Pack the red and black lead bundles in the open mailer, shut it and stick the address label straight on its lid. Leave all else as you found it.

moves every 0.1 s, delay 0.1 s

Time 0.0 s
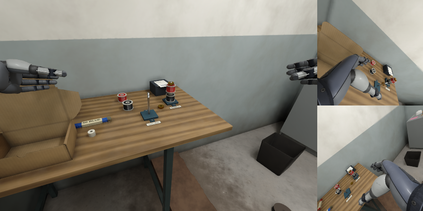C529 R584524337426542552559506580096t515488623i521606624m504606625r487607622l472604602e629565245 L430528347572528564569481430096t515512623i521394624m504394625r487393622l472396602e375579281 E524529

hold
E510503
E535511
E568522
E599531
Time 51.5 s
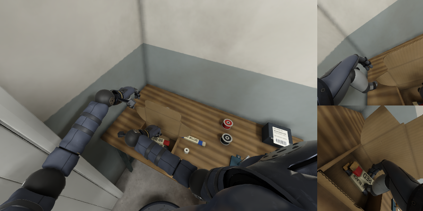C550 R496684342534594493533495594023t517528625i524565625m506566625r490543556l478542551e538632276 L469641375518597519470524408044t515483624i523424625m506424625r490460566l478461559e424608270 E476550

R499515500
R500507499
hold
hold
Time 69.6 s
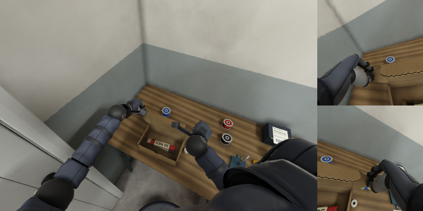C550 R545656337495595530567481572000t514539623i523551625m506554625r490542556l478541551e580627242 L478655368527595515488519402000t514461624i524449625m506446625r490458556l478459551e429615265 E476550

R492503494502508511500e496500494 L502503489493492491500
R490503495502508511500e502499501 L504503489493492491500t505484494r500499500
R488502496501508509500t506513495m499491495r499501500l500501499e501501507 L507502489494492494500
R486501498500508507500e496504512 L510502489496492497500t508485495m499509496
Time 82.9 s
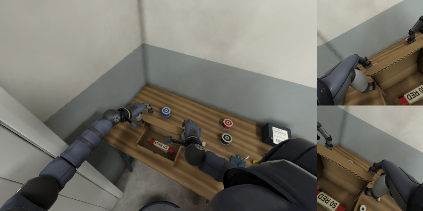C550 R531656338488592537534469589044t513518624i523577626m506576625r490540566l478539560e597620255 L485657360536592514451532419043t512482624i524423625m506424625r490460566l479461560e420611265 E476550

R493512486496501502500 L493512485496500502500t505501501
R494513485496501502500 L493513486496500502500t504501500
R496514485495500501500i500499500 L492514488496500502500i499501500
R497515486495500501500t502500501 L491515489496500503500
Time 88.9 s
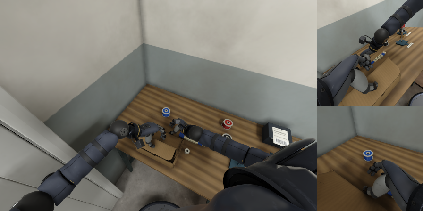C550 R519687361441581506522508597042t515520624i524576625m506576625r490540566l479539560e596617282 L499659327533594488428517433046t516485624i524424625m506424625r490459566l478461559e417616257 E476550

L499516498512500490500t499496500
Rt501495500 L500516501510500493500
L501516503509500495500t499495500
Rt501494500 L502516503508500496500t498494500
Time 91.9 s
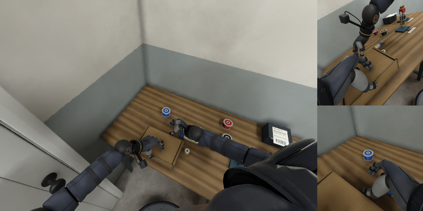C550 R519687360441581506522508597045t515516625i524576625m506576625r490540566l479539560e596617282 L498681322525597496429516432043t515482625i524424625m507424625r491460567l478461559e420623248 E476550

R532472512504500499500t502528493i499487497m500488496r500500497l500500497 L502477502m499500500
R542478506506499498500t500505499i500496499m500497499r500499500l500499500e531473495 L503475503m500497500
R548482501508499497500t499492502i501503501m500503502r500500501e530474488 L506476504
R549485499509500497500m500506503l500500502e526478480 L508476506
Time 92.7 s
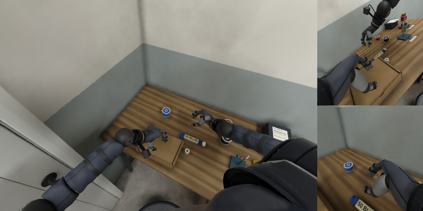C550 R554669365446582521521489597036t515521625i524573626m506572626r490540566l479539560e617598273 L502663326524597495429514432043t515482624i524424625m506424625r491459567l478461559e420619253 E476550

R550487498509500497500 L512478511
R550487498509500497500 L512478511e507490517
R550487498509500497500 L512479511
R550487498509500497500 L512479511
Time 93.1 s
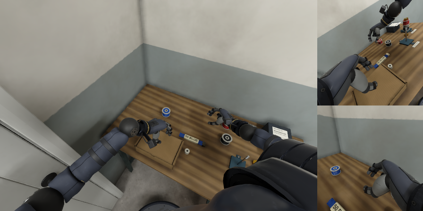C550 R576664364450580532520475595036t515521624i524573626m506572626r490540566l479539560e621594261 L507653331524597495428514432043t515482624i524424625m506424625r491459567l478461559e423616260 E476550

R550487498509500497500 L512479511
R549487498509500498500 L512480510
R549486498509500498500 L508487506
R550486498509500497500 L502496502
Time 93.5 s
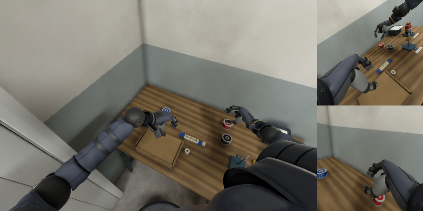C550 R598658364453577542518462591036t515521624i524573626m506572626r490540566l479539560e621594252 L513644336524597495428514432043t515482624i524424625m506424625r491459567l478461559e427612267 E476550

R549486498509500497500e496507496
R549487498509500497500e496508500
R549487498509500497500
R550487499509500497500
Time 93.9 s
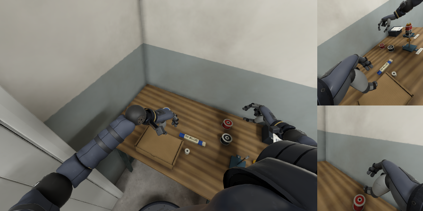C550 R620651363456573552516449585036t515521624i524573626m506572626r490540566l479539560e620595250 L513643336524597495429514432043t515482624i524424625m506424625r491459567l478461559e428612267 E476550

R550487499509500497500
R546487499509500498500
R528492499506500499500
R509497500502500499500
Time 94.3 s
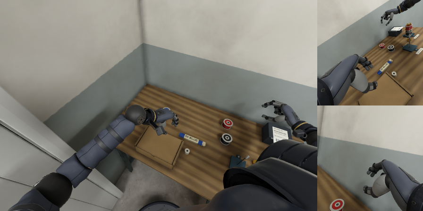C550 R641645363459567562513437577036t515521624i524573626m506572626r490540566l479539560e620596258 L513643336524597495429514432043t515482624i524424625m506424625r491459567l478461559e428612267 E476550

hold
hold
hold
hold
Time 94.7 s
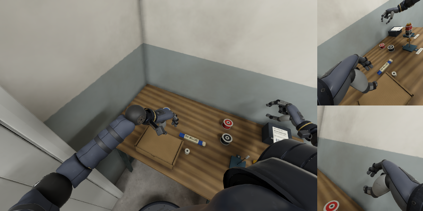C550 R644644363459566563513436576036t515521624i524573626m506572626r490540566l479539560e620596259 L513643336524597495429514432043t515482624i524424625m506424625r491459567l478461559e428612267 E476550

B500500495
B500500482
R500500499 B500500463
R502500498 L502499499 B500500448
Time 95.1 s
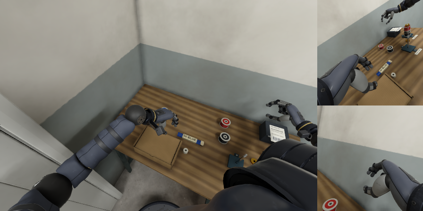C550 R644644363459566563513436576036t515521624i524573626m506572626r490540566l479539560e620596261 L513643336525597495429514432043t515482624i524424625m506424625r491459567l478461559e428612266 E476550

R503501497 B500500440
B500500440
L500500500 B500500447
B500500461
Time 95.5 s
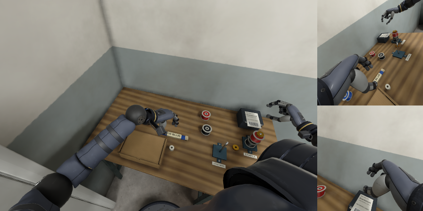C550 R644645363459566563513436576036t515521624i524573626m506572626r490540566l479539560e618596262 L513643336524597495428514432043t515482624i524424625m506424625r491459567l478461559e427612266 E476550

B500500480
R497499502 L497500500
hold
hold
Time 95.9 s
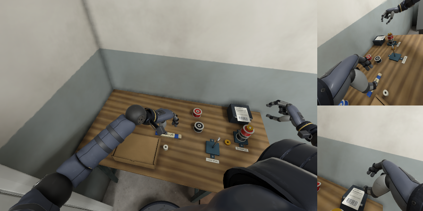C550 R644645363459566563513436576036t515521624i524573626m506572626r490540566l479539560e620596259 L513643336524597495429514432043t515482624i524424625m506424625r491459567l478461559e428612268 E476550

hold
hold
hold
R500502500 L500502500
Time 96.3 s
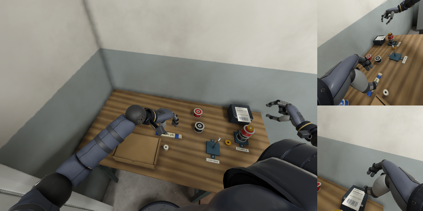C550 R644645363459566563513436576036t515521624i524573626m506572626r490540566l479539560e620596259 L513643336524597495429514432043t515482624i524424625m506424625r491459567l478461559e428612267 E476550

R499508500e500508500 L499508500e500508500
R499515500e500516499 L499516500e500517500
R500521500e500522500 L500522500e500521500
R501526500e498524504 L501526500e501522499
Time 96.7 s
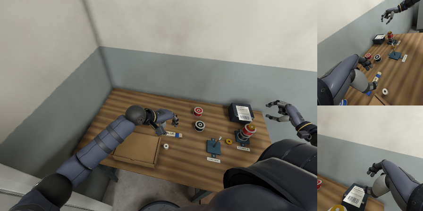C550 R644645363459566563513436576036t515521624i524573626m506572626r490540566l479539560e620595259 L513643336524597495429514432043t515482624i524424625m506424625r491459567l478461559e428611267 E476550

R500525500e499522503 L500524500e501521499
R500520500e500520500 L499520500e500520500
R499519500e500520499 L499519500e500520500
R499519499e500520499 L500519499e500520500
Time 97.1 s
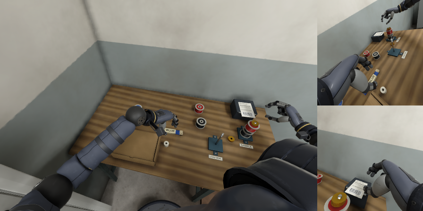C550 R644646363459566563513436576036t515521624i524573626m506572626r490540566l479539560e619596260 L513645336524597495429514432043t515482624i524424625m506424625r491459567l478461559e428611267 E476550

R500519500e501519499 L500519500e500520500
R501520500e500520500 L500520500e500521500
R500519500e500520499 L500519500e500520500
R500514500e502517496 L500514500e499518502
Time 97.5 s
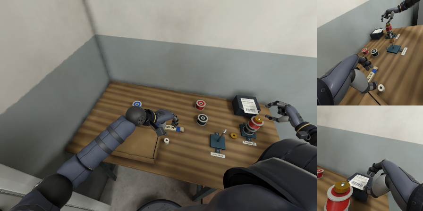C550 R644646363459566563513436576036t515521624i524573626m506572626r490540566l479539560e619596260 L513645336524597495429514432043t515482624i524424625m506424625r491459567l478461559e428611267 E476550

Re502509496 Le499511502
hold
hold
R499501499 L500501499
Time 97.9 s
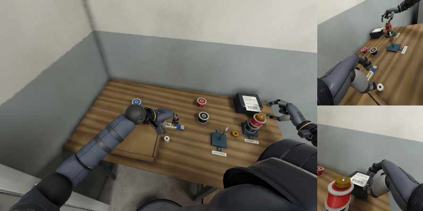C550 R644644363459566563513436576036t515521624i524573626m506572626r490540566l479539560e620596259 L513642336525597495429514432043t515482624i524424625m506424625r491459567l478461559e428612267 E476550

hold
R499502501
R494512507
R489523514
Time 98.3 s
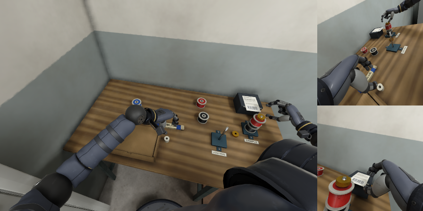C550 R643645364459566563513436576036t515521624i524573626m506572626r490540566l479539560e620596259 L513643336524597495429514432043t515482624i524424625m506424625r491459567l478461559e428612267 E476550

R487524519
R488519521500500499500
R489510519
R491503517
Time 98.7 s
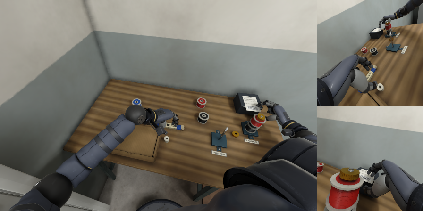C550 R638655372459566563512436576036t515521624i524573626m506572626r490540566l479539560e615602269 L513643336524597495429514432043t515482624i524424625m506424625r491459567l478461559e428612267 E476550

R495500510
hold
R500499500
hold
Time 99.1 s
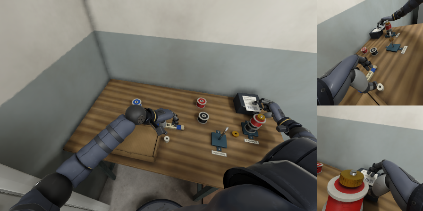C550 R636655375460566563512436576036t515521624i524573626m506572626r490540566l479539560e614603273 L513643336524597495429514432043t515482624i524424625m506424625r491459567l478461559e428612267 E476550

Rt500503500i500495500m500496500
Rt500505500i500493500m500494500
R500499498i500493500
Rt500504500i500493499m500494499
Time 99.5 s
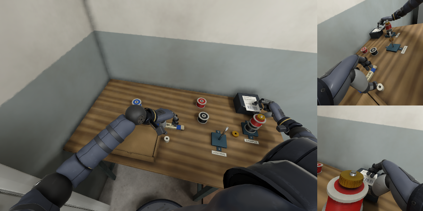C550 R636655375460566563512436576028t515525624i524567626m506568626r490540566l479539560e614603273 L513643336524597495429514432043t515482624i524424625m506424625r491459567l478461559e428612267 E476550

R499499498t500504500i500493500m500494500
R499499498t500504500i500494500m500495500
R499499498t500504500i500495500m500495500
R499500498t500504500i500494500m500501500
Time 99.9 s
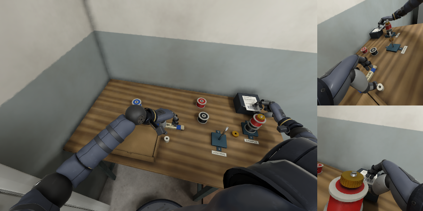C550 R636654375460566563512436576017t515529624i524560626m506562626r490540566l479539560e614603271 L513643336524597495429514432043t515482624i524424625m506424625r491459567l478461559e428612267 E476550

R500500498t500504500i500494500
R500500498t500505500i499494500
R499499498t500505500i499495499
R499498498t500505500
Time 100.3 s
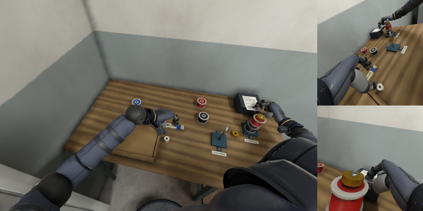C550 R636654374460566563512436576009t515534624i524553626m506563626r490540566l479539560e614603270 L513643336524597495429514432043t515482624i524424625m506424625r491459567l478461559e428612267 E476550

R500499498t500502499m500498499
R500499497t501507497i499495498m500495498r500500499l500500499
Rt502512495i498491497m500492497r500500497l501500497
R499499498t502514495i497490496m500493497
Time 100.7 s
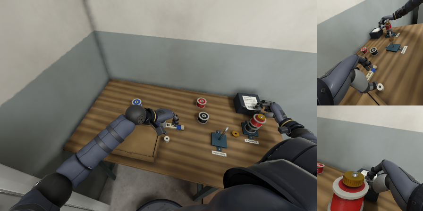C550 R636653373460566563512436576003t515538623i524552626m506560624r490540565l478539559e615602269 L513643336524597495429514432043t515482624i524424625m506424625r491459567l478461559e428612267 E476550

R499499497i497489496r500500497l501501497
R499496497i497489495r500500497l501500498
R499491497t502509497i497488495l500500498
R499480495r500500497l500500498
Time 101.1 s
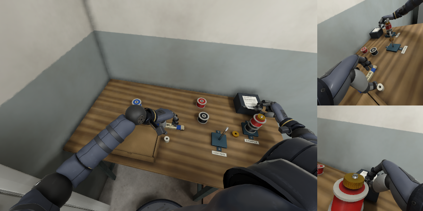C550 R636652372460566563512436576000t515542622i523551625m506557623r490540562l479540556e615602267 L513643336524597495429514432043t515482624i524424625m506424625r491459567l478461559e428612267 E476550

R499470493t502506498i498492497m499499500l500500498
R499464490t502503499i499495498m500500501r500501497l500501498
R498463487l500501498
R497462485t503504499i499494498m500499500r500501498l500501498
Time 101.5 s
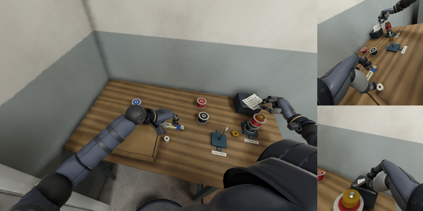C550 R635639369460567563512436576000t514542622i523549625m506557623r490541558l479540553e620595258 L513643336524597495429514432043t515482624i524424625m506424625r491459567l478461559e428612267 E476550

R496464484
R497477489t503506498m500498499r499501499l500501499
R499491496t503508498i498493497m500497499r499501499
Rt503509497
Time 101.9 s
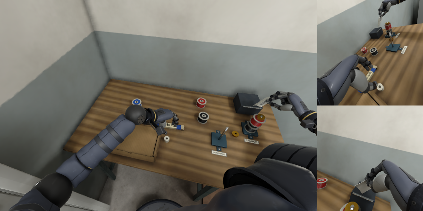C550 R634627364460567563512436576000t514542622i523548625m506556623r490542557l478541551e624587248 L514643336525597495429514432043t515482624i524424625m506424625r491459567l478461559e428612268 E476550

Ri498492497m500497499r500501499
Rt503509497m500496499
Ri497491496m499496498r500501499
Rt503511496m499495498
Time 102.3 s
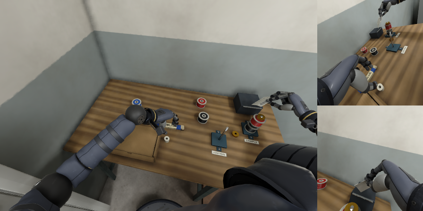C550 R634627364460566563512436576000t514542623i524548625m506556624r490542556l478542551e624587247 L513643336524597495429514432043t515482624i524424625m506424625r491459567l478461559e428612267 E476550

R500500499t503512496
Ri497491496
hold
hold
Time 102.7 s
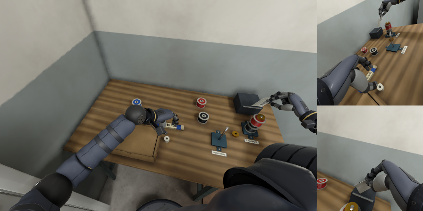C550 R634627363460566563512436576000t514542623i523548625m506555624r490543556l478542551e624587247 L513643336524597495429514432043t515482624i524424625m506424625r491459567l478461559e428612267 E476550

R500498500 L499499500
R500493500e499496500 L499494500e500493500
R500486500e499488500 L500485500e500485500
R499479499e500480500 L500478500e500479501
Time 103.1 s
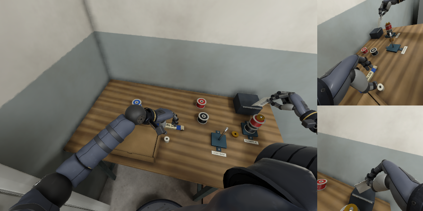C550 R634626363460566563512436576000t514542623i523548625m506555624r490543556l478542551e624588247 L513643336524597495429514432043t515482624i524424625m506424625r491459567l478461559e428613267 E476550

R499474499e501476499 L500474499e499478501
R500474500e501477499 L500475499e499478501
R500478500e500479500 L500479500e500479500
R500480500e500479500 L500480500e500479500
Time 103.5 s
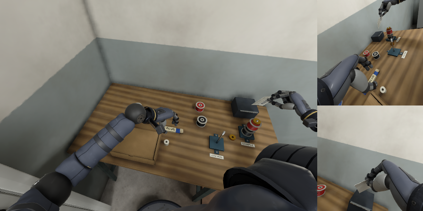C550 R634625363460566563512436576000t514542623i523548625m506555624r490543556l478542551e624587247 L513641336524597495429514432043t515482624i524424625m506424625r491459567l478461559e428612268 E476550

R500480500e500479500 L500479500e500479500
R500480500e500480500 L500480500e500480500
R500480500e500481500 L499481500e500481500
R500481500e500482500 L500481500e500481499
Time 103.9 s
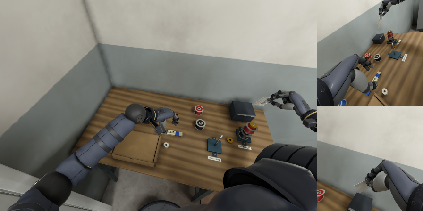C550 R634625363460566563512436576000t514542623i523548625m506555624r490543556l478542551e624587247 L513641336524597495429514432043t515482624i524424625m506424625r491459567l478461559e428612268 E476550

R500485500e499483501 L500485500e501482498
R500492500e498489502 L500492500e501487498
hold
Rt505511496i498490496m500495498
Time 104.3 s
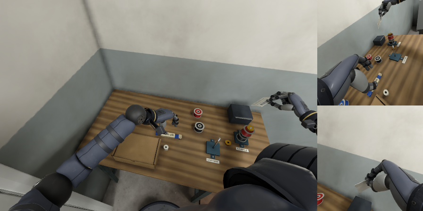C550 R635627364460566563512436576000t514542623i523548625m506555624r490543556l478542551e624588247 L513643336524597495428514432043t515482624i524424625m506424625r491459567l478461559e428612268 E476550

hold
hold
R477503501500504506500 L484506502499501499500t500499500i500502500m500502500
R454508502500509512500 L469512504498501498500t500490500i500510500m500510500
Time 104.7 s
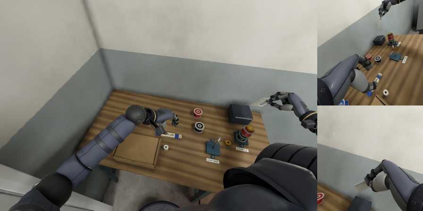C550 R634627364460566563513436575000t514542623i524547625m506555624r490543556l478542551e623587247 L513643336525597494428514432043t515482624i524424625m506424625r491459567l478461559e428612267 E476550

R443509501500510513500 L462515505498501497500t500488500i500512500m500512500
R443507500500509511500 L462514505498502497500t500489500i500512500m500512500
R444507498499509508500 L463515505498502497500t500497500i500506500m500505500
R446508497497508507500 L464515506498502498500t500497500i500503500m500503500
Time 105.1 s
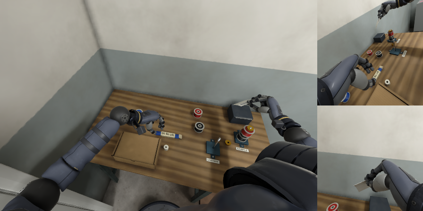C550 R610631364458559569535440572000t514542623i524547625m506555624r490543556l478542551e616598239 L497650338528596491427515433019t515471624i524437626m506437626r491459567l478461559e421612264 E476550

R447507496496506505500 L464515505498501498500t500497500
R446506494496505502500 L464515506498501498500t500499500
R445505492495505500500 L464516505498502497500t500494499i499504499m500504499r500500499
R445504492494504500500e477518495 L464515505498502497500t500499500i500501500m500501500
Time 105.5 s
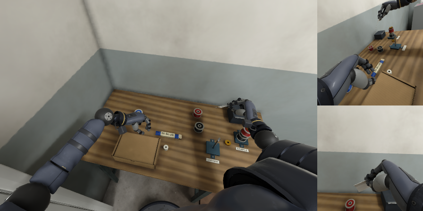C550 R586634362461560570546447571000t514542623i524547625m506555624r490543556l478542551e604609233 L481656341531594487426515434015t515469624i524438626m506439625r491459566l478461559e415612261 E476550

R446505492494504500500e477517499 L463515505498501498500t500494499i499503499m500503499
R446505492494504500500e472520500 L464514506498501498500t500501500i500498500m500498500
R446505491494504499500 L465515506498502498500
R446505491493503499500 L464515506498502498500
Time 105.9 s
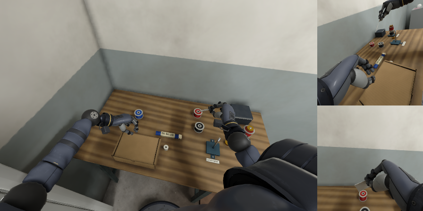C550 R562636359466567567550453573000t514542623i524547625m506555624r490543556l478542551e592618232 L466663343535592484426517435010t515466624i523440625m506440625r491460566l478461559e413611261 E476550

R445505492494503500500t506512495m500495497e471518508 L463515506498502498500t500501501
R446506491495504500500e480514513 L466514505499501498500
R447507490496504501500e483511515 L481508503499501499500
R448507488497504502500e483510516 L494503501
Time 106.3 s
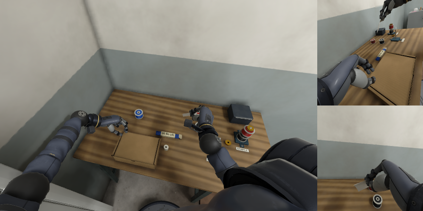C550 R539639354471572563555459573000t514541623i524547625m506554623r490543556l478542551e579626235 L451669345538591481425518436014t515467625i523439625m506439625r491460566l478461559e415607266 E476550

R448508486498504502500e483510516
R448508485500504503500e483509518
R448509484501505504500e483508519
R448511482502505505500e483508521
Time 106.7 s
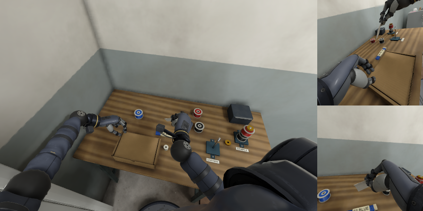C550 R516642348472572564561462569000t514541623i524547625m506554623r490543556l478542551e570631242 L451669345537591480424517437014t515467625i523439625m506439625r491460566l478461559e416606268 E476550

R449512481504505506500e482508522 L500500500
R450512480506505507500e480507524
R451512478507505507500e476506525
R451513476508505508500e471504523
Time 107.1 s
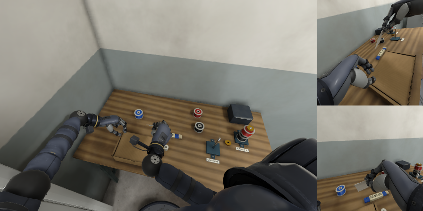C550 R494647340472564571570463561000t514541623i524547625m506554623r490543556l478542551e562634251 L451669345537591480424517437014t515467625i523439625m506439625r491460566l478461559e415606268 E476550

R452514476509506509500e462502512
R455514477509506508500e459500505
R472508485506503505500e473500503
R491502495e492500502
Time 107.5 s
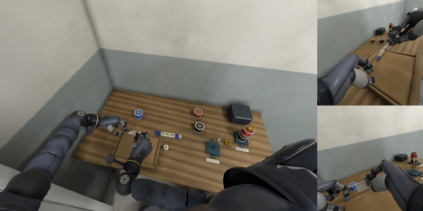C550 R474652330472550582579464549000t514541623i524547625m506554623r490543556l478542551e546635257 L451669345537591480424517437014t515467625i523439625m506439625r491460566l478461559e416606268 E476550

hold
hold
hold
hold
